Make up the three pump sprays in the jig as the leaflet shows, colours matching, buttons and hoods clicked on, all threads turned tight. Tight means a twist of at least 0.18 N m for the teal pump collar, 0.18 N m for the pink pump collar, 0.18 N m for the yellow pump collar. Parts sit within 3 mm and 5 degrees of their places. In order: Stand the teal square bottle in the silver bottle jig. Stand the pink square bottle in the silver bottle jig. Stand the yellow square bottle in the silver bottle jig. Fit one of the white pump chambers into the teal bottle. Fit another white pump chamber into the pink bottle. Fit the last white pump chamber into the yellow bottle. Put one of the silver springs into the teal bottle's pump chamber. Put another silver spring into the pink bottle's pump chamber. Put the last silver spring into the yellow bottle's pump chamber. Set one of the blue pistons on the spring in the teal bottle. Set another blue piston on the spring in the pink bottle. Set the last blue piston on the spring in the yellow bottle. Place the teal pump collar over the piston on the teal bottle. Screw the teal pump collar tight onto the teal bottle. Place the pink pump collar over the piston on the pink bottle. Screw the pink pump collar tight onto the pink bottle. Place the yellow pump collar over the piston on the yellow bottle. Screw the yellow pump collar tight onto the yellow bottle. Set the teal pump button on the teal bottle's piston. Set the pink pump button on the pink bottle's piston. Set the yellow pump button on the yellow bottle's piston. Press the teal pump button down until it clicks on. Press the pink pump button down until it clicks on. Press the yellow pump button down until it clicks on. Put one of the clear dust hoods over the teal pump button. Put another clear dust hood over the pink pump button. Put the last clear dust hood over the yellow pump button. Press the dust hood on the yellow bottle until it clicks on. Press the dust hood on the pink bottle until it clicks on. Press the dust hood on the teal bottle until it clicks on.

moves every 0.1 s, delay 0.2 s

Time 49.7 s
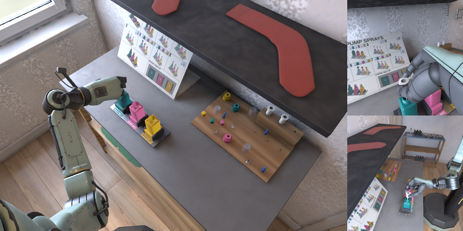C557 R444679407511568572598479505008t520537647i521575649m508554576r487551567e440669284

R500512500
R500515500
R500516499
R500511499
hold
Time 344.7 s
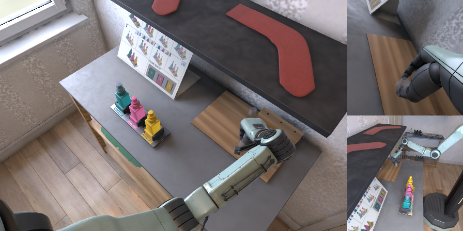C557 R560702358500600502499498600011t519534649i521575651m508552583r487548574e495664277

R451482517
R451483517m500501497r500501497
R450483517
R450482517
R451483517m500501499r500502499
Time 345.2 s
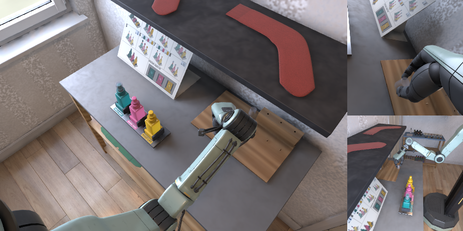C557 R533692367501600502499498600011t519534649i521575651m508553577r487550569e482669278

R451483517
R451483517
R451483517
R451483517
R451483517
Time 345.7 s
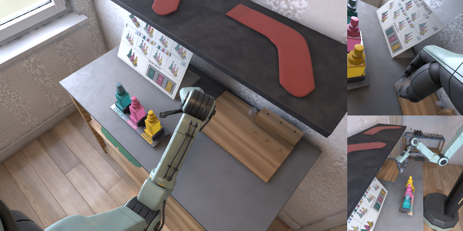C557 R505682377501600502499498600012t519534649i521575651m508554576r487552568e473670281

R450483517
R450484517
R450486517
R450489516
R457495513
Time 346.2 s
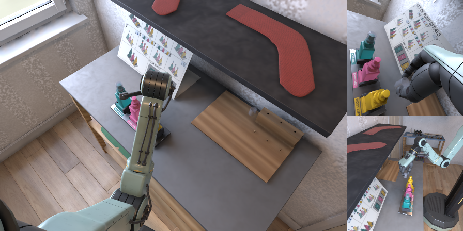C557 R477673386501600502499498600012t519534649i521575651m508555576r487552568e464668289

R466501510
R481502506
hold
hold
hold
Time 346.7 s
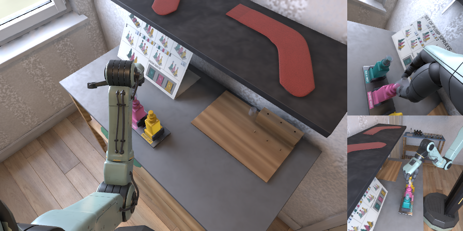C557 R459672392501600502499498600012t519534649i521575651m508555576r487552568e459667292

R501501500
R501503500
R501507500
R501510499
R501511499
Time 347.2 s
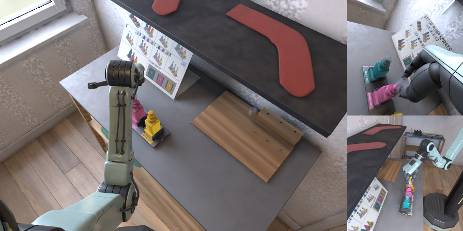C557 R460673392500600502499498600012t519534649i521575651m508555576r487552568e459667291

R500510500
R500508500
R500506500
R500504500500504499500
R500502500500509499500
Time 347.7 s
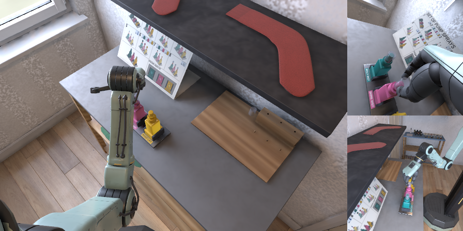C557 R460678392500600502499498600012t519534649i521575651m508555576r487552568e459668289

R500501500500515500500
R500501500500520500500
R500501499500524500500
R499501499500526500500
R499501500500526500500
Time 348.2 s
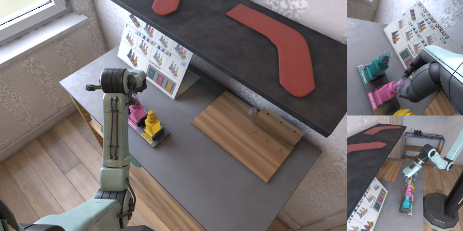C557 R460679392501600502525498597012t519534649i521575651m508555576r487552568e455669288

R500501500500526499500
R500501500499526499500
R500501500500525500500
R500502500500520500500
R500502500499514499500
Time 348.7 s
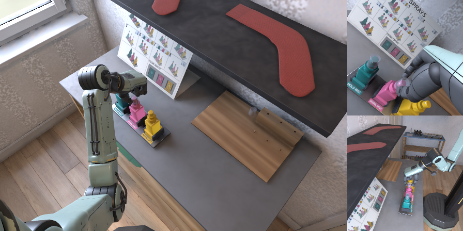C557 R460680392501600501568498573012t519534649i521576651m508555576r487552568e450666293

R500502500499507499500
R500502500500502500500
hold
R500501500
hold
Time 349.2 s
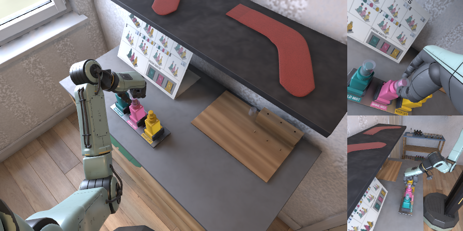C557 R460681392502600501581498559012t519534649i521576651m508555576r487552568e448665295

R500500500
Rt502507498i501493498
Rt500502500i500498500
R500501500t499500500i500501500
Rt500499500
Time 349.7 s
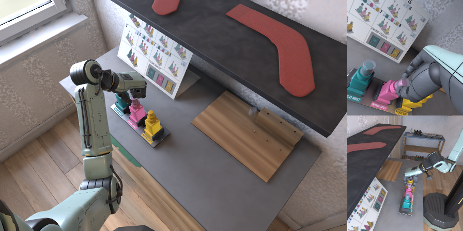C557 R460681392502600501580498560012t520534649i521576651m508555576r487552568e448665295

Rt500499500i500501500
R500500500t500499500
Rt500497500i500503500
R500498500t500494500i499508499m500498503r500498503
R501496499i499507499m500499504r500497507
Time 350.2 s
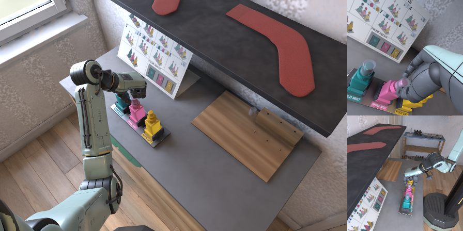C557 R460681392502600501580498560016t519531649i521578651m508554576r487552568e448665295

R504486498t500498500m500498509r500497508
R510478497t500501500i500501500m500499509r500499507
R524480497498497498500i500499500m500500507r500500505
R538489498497494495500m500500503r500500503
R546500501497493493500m500501503
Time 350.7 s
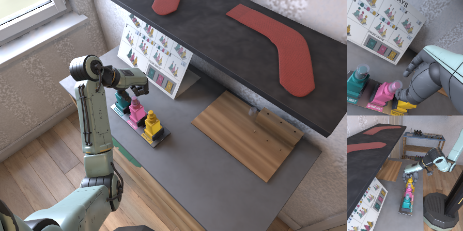C557 R466674391503600500579498561022t519528649i520585650m508552587r487549578e450664297

R550508503497493493500
R550512504496493493500r500500501
R550514504497493493500
R550515505497492493500
R550515505497492493500
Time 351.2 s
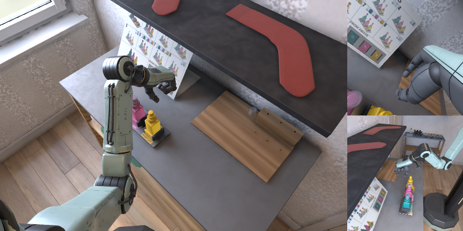C557 R493677392516599494570493572021t519528649i520584650m508553590r487549580e460665296

R550515505498493493500
R549516505498493493500
R549516505498493493500
R550515505498493493500
R550516505497492493500
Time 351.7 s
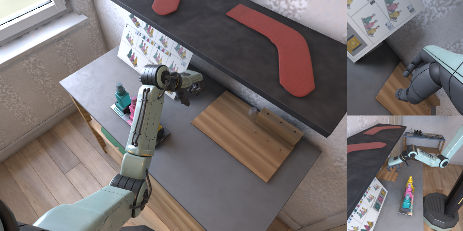C557 R521686394528595491558490581021t519528649i520584650m508553590r487549580e469664295

R549516505497492493500
R549516505498493493500
R549516505498493493500
R550516505498492493500
R550516504498492493500
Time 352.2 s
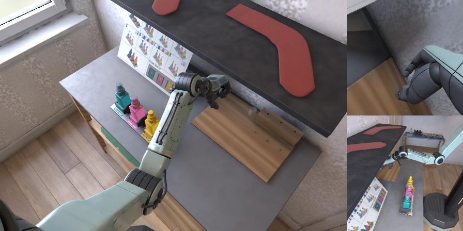C557 R549694397541590490544490589021t519528649i520584650m508553590r487549580e479661298

R550516504498492493500
R548516505498493493500
R541515504499495496500
R531512503500498498500
R517506502
